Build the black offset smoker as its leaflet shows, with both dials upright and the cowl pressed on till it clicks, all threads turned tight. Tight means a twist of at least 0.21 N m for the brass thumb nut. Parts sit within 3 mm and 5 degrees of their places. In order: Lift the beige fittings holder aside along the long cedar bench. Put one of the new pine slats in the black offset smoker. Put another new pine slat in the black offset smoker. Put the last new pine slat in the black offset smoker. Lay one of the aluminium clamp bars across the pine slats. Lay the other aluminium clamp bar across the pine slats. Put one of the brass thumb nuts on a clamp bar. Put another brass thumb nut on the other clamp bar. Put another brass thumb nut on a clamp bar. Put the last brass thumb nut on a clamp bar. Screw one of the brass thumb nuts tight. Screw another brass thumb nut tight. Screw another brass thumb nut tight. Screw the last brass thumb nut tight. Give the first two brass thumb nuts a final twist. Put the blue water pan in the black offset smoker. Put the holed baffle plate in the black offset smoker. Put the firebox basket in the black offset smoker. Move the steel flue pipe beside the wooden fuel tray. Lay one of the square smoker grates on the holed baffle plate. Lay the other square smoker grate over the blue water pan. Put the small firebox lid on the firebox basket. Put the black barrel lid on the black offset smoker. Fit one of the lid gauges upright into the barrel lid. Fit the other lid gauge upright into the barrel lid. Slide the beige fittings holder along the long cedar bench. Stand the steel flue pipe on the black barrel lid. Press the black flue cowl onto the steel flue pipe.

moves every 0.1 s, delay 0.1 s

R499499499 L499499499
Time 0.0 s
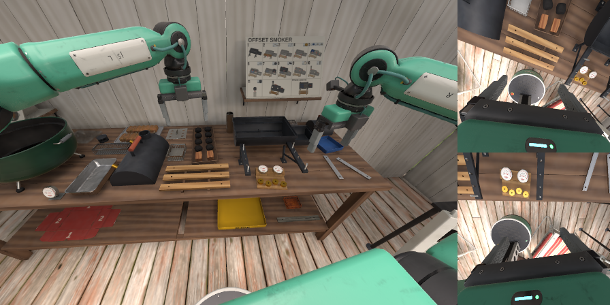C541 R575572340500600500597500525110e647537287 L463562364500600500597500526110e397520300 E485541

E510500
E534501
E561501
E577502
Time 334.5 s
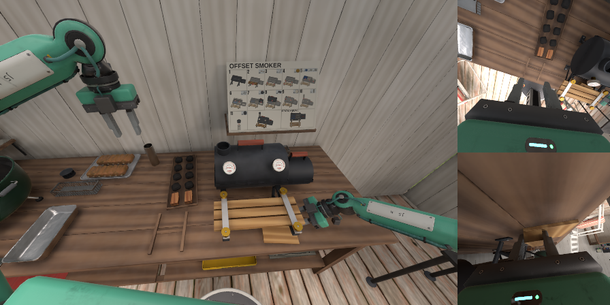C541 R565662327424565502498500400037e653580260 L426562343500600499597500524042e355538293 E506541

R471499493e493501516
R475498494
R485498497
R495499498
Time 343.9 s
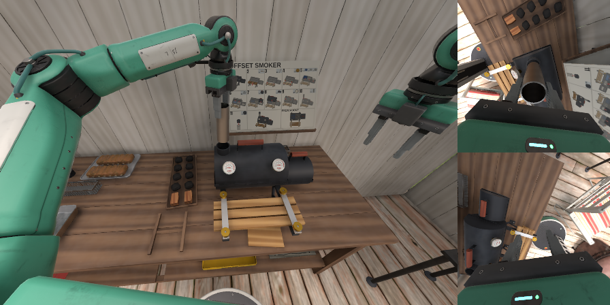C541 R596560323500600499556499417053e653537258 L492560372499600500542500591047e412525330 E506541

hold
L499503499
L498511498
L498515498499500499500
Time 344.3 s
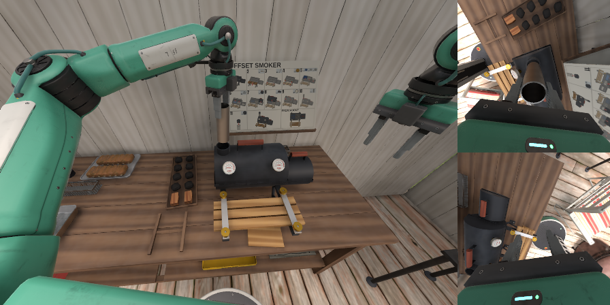C541 R596560323500600499556499417053e653537258 L492561372499600501542500591047e412525331 E506541

L498513499
L498507499
L499502498
hold
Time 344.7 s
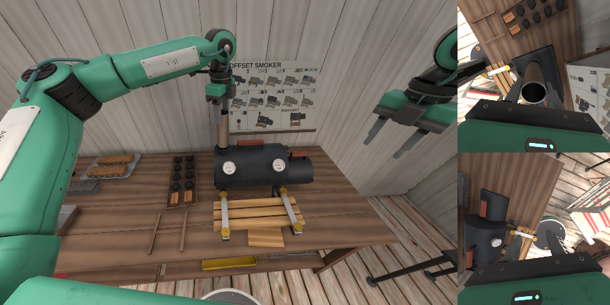C541 R596560323500600499556499417053e653537258 L492567372500600500542500591047e411528331 E506541

hold
L499499499
hold
hold
L498499499
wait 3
L498500499
L498502498
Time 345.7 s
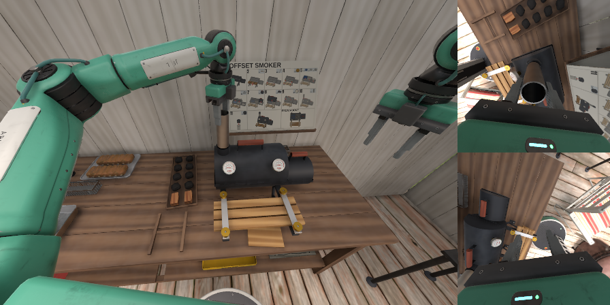C541 R596560323500600499556499417053e653537258 L492567372500600500542500591047e410529331 E506541

L498504498
L498504499501500500500
L499504499
L499505499
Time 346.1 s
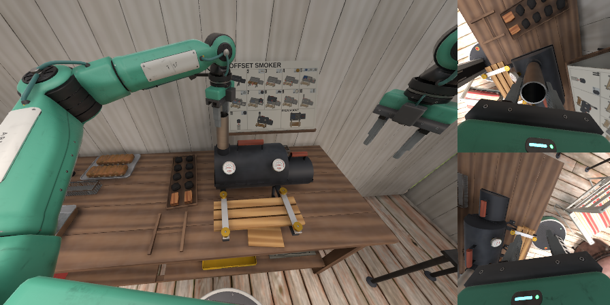C541 R596560323500600499556499417053e653537258 L492569372500600500542500591047e410530331 E506541

L499505499
L498504499
L498504498
L499505498
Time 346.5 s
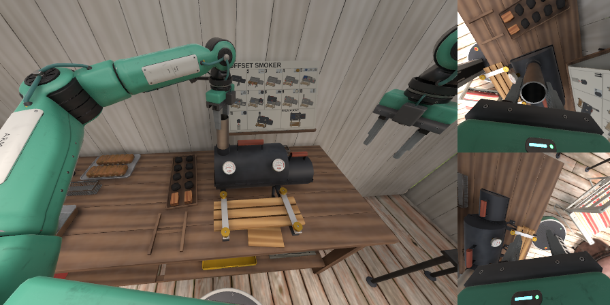C541 R596561323500600499556499417053e653537258 L492572372500600500542500591047e409531332 E506541

L499505499
L499504499
L498504499
hold
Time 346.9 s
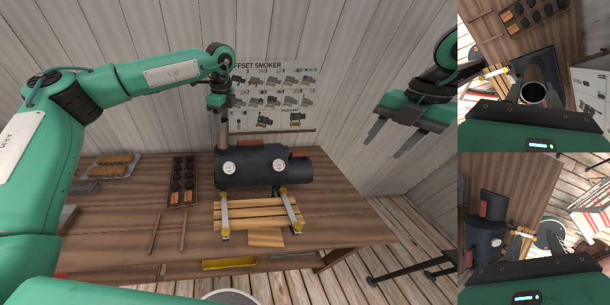C541 R596560323500600499556499417053e653537258 L492574372500600500542500591047e409532332 E506541

hold
hold
L499501499500500500519
hold
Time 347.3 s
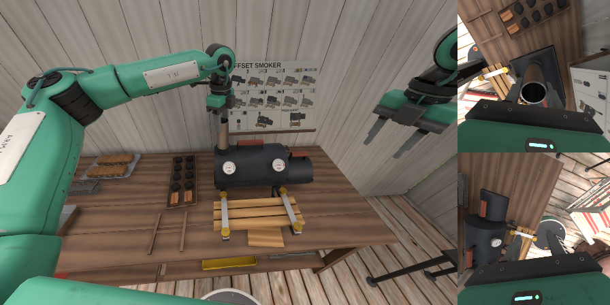C541 R596561323500600499556499417053e653537258 L492574372500600500542500591047e409532332 E506541

hold
hold
L498495499
L498483499
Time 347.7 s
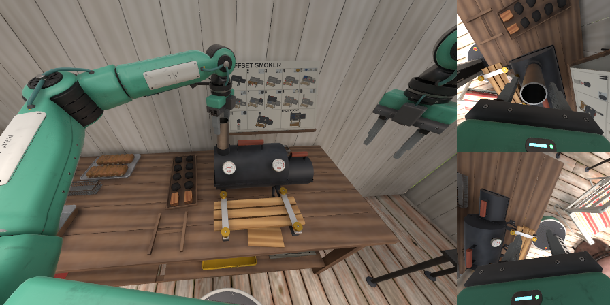C541 R596561323500600499556499417053e653537258 L492575372500600500542500591066e409532332 E506541

L496469499500499501500
L488459499501497502500
L476456500502496502512e493474489
L462464500501496502500e481471482
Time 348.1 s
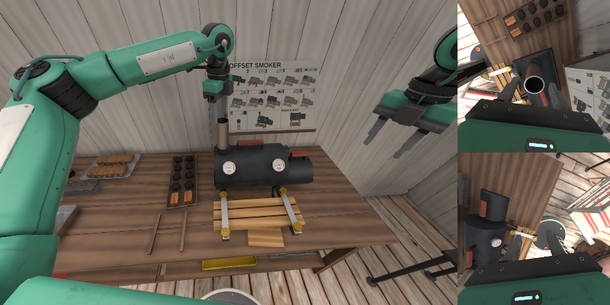C541 R596561323500600499556499417053e653537258 L487559372498600502539499592066e408524329 E506541

L452476500501495503500e473481482
L446487501501495503500e469491483
L445494502501495503500e467490480
L445497502501495503500e468493480
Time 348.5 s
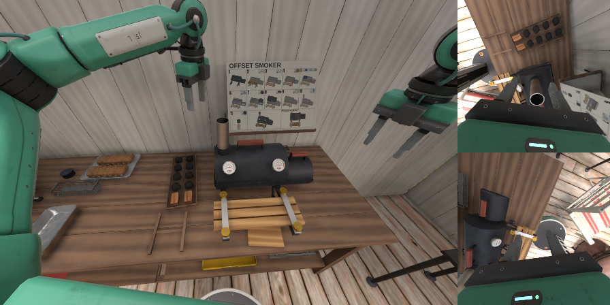C541 R596560323500600499556499417053e653537259 L468552373494600503533500594071e398518323 E506541

L445498500501495503500e469501482
L445500500501495503500e470506483
L445499501501495503500e473499480
L445499501500495503500e476496479
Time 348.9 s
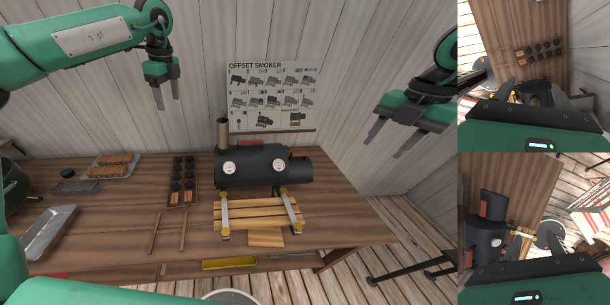C541 R596560323500600499556499417053e653537258 L445552374490599503526499596078e384518314 E506541

L445498501500495503500e477501481
L445499501501495503500e477506483
L445499501501496504500e479508484
L445499501501496504500e481511486
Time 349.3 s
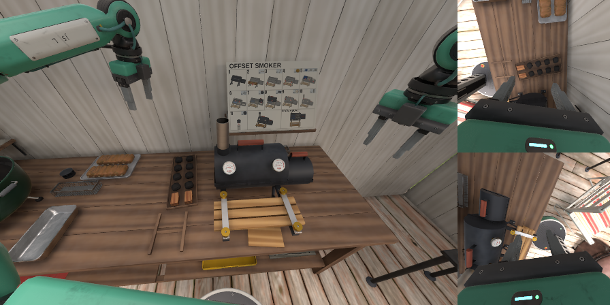C541 R596561323500600499556499417053e653537259 L421552375486599503519500598078e372518305 E506541

L446500501501495503500e482514488
L447504500500495503500e483513488
L447510500500495503500e484512487
L450518500501495503500
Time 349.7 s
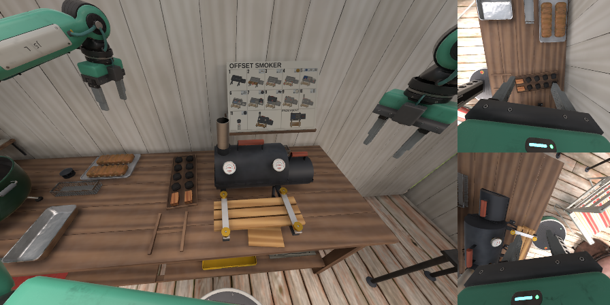C541 R596560323500600499556499417053e654537259 L398554375481598502512500599078e364523298 E506541

L454526500501495504500
L460533500500495504500
L465538500500495503500
L468542500500495503500
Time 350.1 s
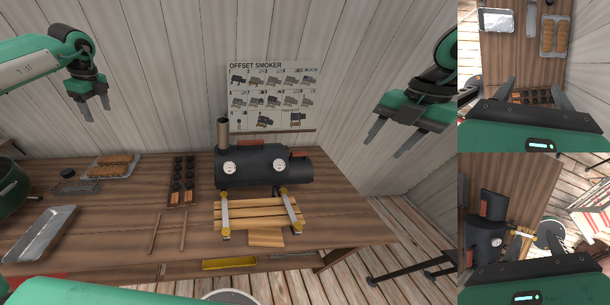C541 R596560323500600499556499417053e654537259 L379566376476597501505500600078e357530292 E506541

L469543500501496503500
L469542500501496503500e493514495
L469542499500495503500e495512497
L469542499500495503500e496512498
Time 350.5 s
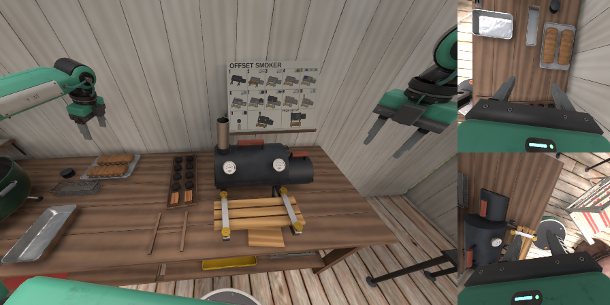C541 R596560323501600499556499417053e654537259 L366585376472596499498500600078e352538289 E506541

L469543499500495503500
L470541499500495503500
L472538499500496503500
L477531499500497503500
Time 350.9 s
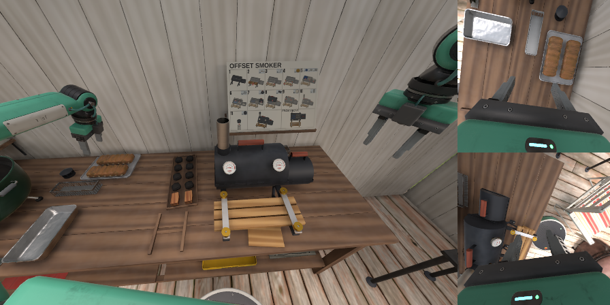C541 R596560323501600499556499417053e654537259 L352604376468595496490501600078e351544287 E506541

L484522499501498502500
L493510500501499501500
L498502499
hold
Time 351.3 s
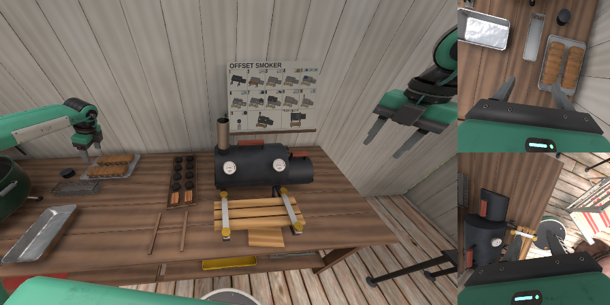C541 R596560323501600499556499417053e654537259 L346612376466594496488500599078e350547288 E506541

hold
L501498499
hold
L502498499
L503497499
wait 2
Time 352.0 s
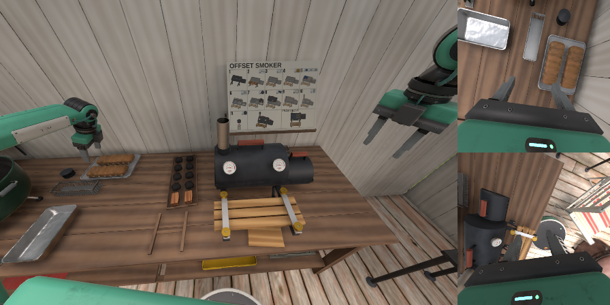C541 R596560323501600499556499417053e654537259 L347612376466594496488500599078e350547288 E506541

hold
B499502500
B498510499
B496523498
B493535498
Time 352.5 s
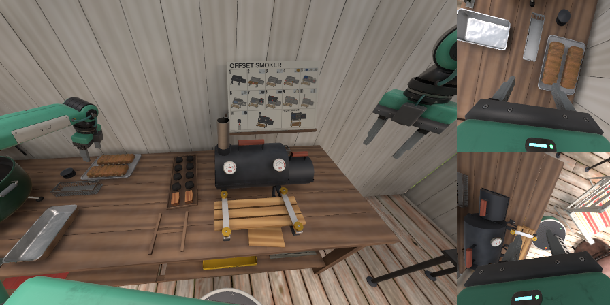C541 R596561323500600499556499417053e653537259 L347611376466594496488500599078e349547288 E506541

B490545497
B489554497
B488560496
B488562496
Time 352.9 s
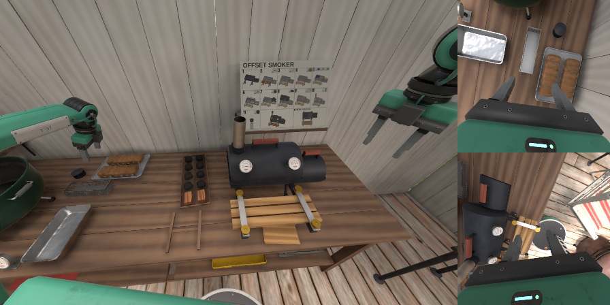C541 R596560323500600499556499417053e653537259 L346611376466594496488500599078e350547288 E506541

B488562495
B488560496
B488556496
L501498499 B490548497
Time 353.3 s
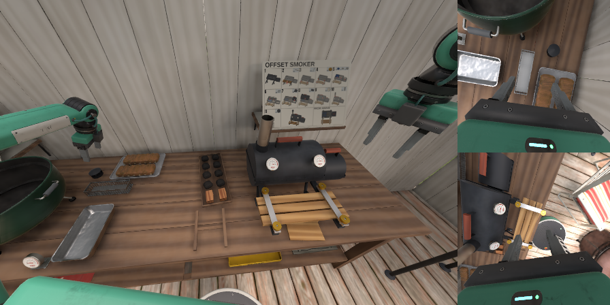C541 R596560323501600499556499417053e654537259 L347612376466594496488500599078e351547288 E506541

B492539498
B495527499
B497515499
hold
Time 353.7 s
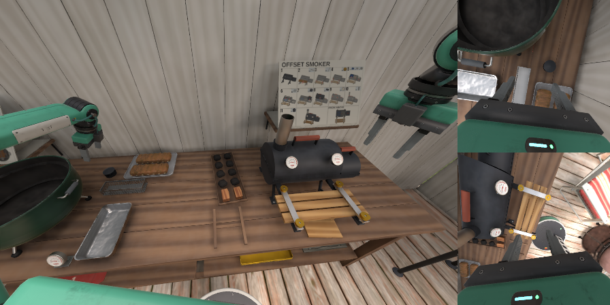C541 R597560323501600499556499417053e655537259 L348612377466594496488500599078e352547288 E506541

hold
hold
hold
hold
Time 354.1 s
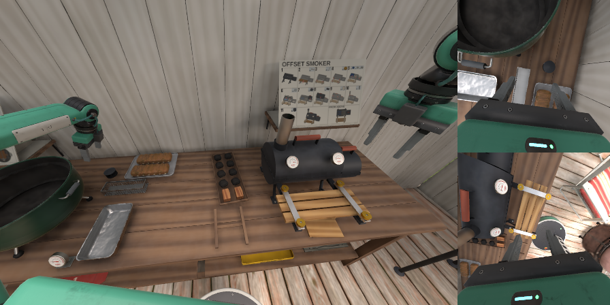C541 R596561323500600499556499417053e653537259 L347611377466594496488500599078e350547288 E506541

hold
hold
hold
L498509504
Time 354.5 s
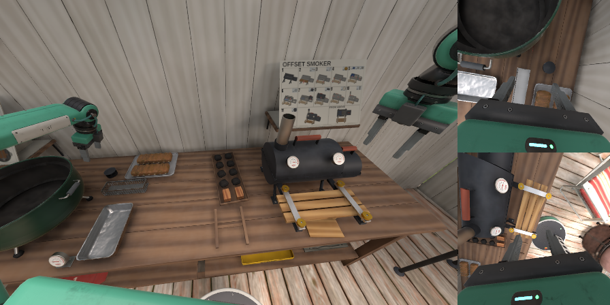C541 R596560323501600499556499417053e654537259 L347612377466594496488500599078e350547288 E506541

L493522510
L490534515
L488539518
L488542519
